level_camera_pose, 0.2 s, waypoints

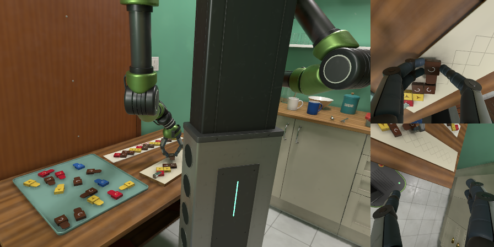R 213 326 986, -17 83 53, 26 -48 84, 126, tips 0 -75 146, 12 74 147, -12 74 147. L -45 522 1098, 0 100 0, 99 0 16, 28, tips 0 23 146, 12 -22 147, -12 -22 147. Base. Camera 570, 1 31 95, 100 -5 0
R553582497483583553526452584126t500500500i500500500m500500500 L489630525500600500599500516028t500500500i500500500m500500500 B500500500

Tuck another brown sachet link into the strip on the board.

L489632524499600500599500515013t500495499i500504499m500504499
